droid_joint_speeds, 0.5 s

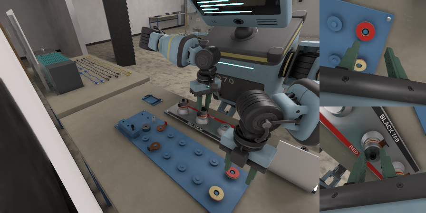R joints 140 16 -97 114 -72 82 32, 378 -9 968, -1 -1 -100, 90 -44 0, 26. L joints 128 40 -95 91 97 -91 49, 559 227 939, -1 0 -100, 1 100 0, 48. Torso joints 373. Base. Camera 882 293 1347, -55 -64 -54, -72 69 -7

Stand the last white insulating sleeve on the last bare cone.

[-0.01, 0.17, 0.11, -0.07, 0.03, 0.19, -0.98, 0.76, 0.00, 0.00, 0.00, 0.00, 0.00, 0.00, 0.00, 0.56, 0.000, 0.000, 0.000, 0.000]
